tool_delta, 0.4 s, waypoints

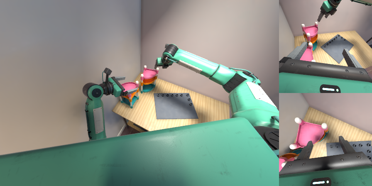R 174 512 600, -4 90 43, 99 -1 11, 80. L -65 435 361, 70 44 57, 63 0 -78, 110. Base. Camera 1651, 0 83 56, 100 0 0

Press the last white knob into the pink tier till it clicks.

R494500497500499500500 L500499500500500500500 B500500500
